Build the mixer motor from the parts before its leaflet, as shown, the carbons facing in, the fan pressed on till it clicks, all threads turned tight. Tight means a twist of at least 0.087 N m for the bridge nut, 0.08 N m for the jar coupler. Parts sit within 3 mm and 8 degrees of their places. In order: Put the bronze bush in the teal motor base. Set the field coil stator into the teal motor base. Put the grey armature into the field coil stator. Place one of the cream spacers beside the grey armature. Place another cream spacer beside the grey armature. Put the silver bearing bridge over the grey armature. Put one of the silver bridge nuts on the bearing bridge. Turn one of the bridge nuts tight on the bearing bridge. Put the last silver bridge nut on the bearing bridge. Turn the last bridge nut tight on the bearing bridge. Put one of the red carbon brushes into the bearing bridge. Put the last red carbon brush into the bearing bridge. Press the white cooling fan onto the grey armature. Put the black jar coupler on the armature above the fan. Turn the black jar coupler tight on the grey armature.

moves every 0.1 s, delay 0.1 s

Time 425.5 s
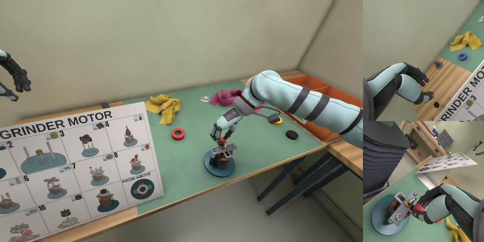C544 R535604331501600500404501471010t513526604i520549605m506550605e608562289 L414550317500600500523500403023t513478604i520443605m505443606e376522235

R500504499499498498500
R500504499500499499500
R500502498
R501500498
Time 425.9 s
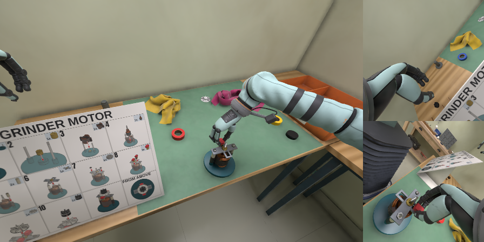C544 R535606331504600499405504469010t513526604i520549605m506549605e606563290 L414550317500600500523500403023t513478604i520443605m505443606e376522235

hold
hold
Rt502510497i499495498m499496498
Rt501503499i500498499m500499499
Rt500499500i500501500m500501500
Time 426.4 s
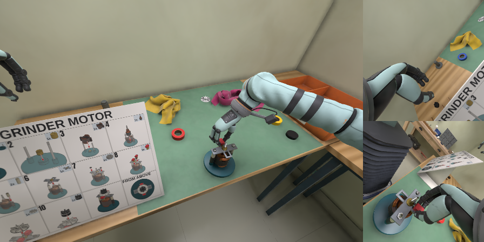C544 R535606331504600499405504469010t513526604i520549605m506549605e606563290 L414550317500600500523500403023t513478604i520443605m505443606e376522235

Rt500499500i500501500m500501500
Rt500498500i500502500m500502500
R500499499t500498500i500502500m500503500
Rt500496500i500504500m501505500
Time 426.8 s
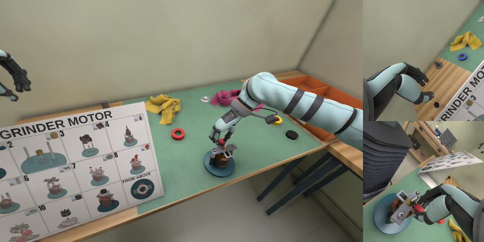C544 R535606331504600499405504469015t513524604i520551605m506551605e606563290 L414550317500600500523500403023t513478604i520443605m505443606e376522235

Rt500497500i500505500m500506500
Rt500499500i500505500
hold
hold
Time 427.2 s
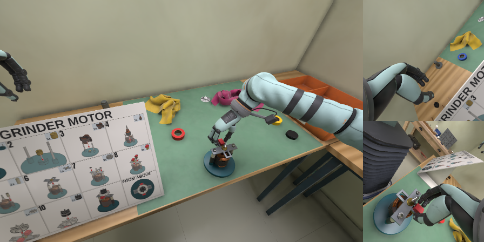C544 R535606331504600499405504469023t513521604i520556605m506557605e606563290 L414550317500600500523500403023t513478604i520443605m505443606e376522235

hold
R500488499t500498500i500502500m499502500
R500478499500501500500
R501471501500503500500
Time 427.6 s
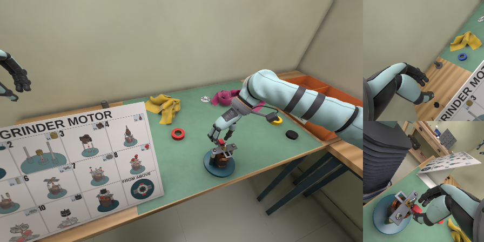C544 R535601331504600499405504469026t513520604i521559605m505559605e606561291 L414550317500600500523500403023t513478604i520443605m505443606e375522235

R503469503500506500500
R505479507500511500500
R506493511500516501500
R507501512501518501500
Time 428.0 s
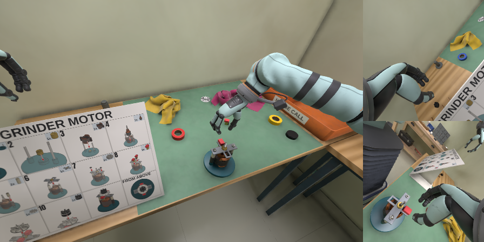C544 R537593335504600498401503485027t513520604i521559605m505559605e608556290 L414550317500600500523500403023t513478604i520443605m505443606e376522235

R506504512501518500500
R506504512501517500500
R506504511501517500500
R506505511500518501500
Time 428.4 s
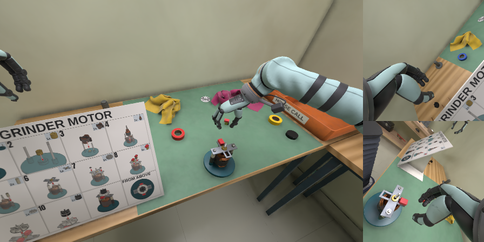C544 R539595340503600498401503513027t513520604i521559605m505559605e610556287 L414550317500600500523500403023t513478604i520443605m505443606e375522235

R507505512500518501500
R507505512501518500500
R506504511501518500500e502496498
R506504511501517500500
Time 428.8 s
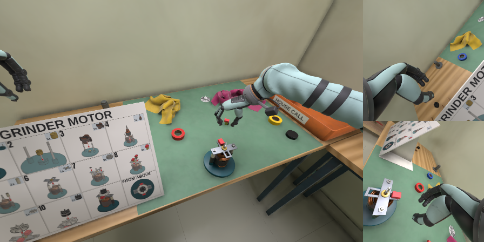C544 R542598345502600497407503536027t513520604i521559605m505559605e612556286 L414550317500600500523500403023t513478604i520443605m505443606e375522235

R506504511501517500500
R506504512501518500500
R506504512501518500500
R506505511501518500500
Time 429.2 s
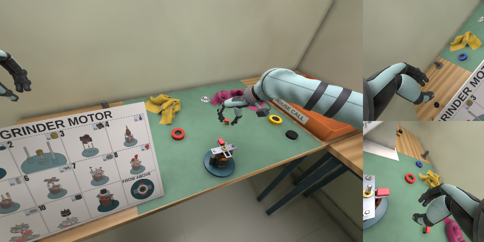C544 R544601351501600498420502560027t513520604i521559605m505559605e612555285 L414550317500600500523500403023t513478604i520443605m505443606e375522235

R506505511501517500500
R506504512501517500500
R507504512501518500500
R506504511501518500500
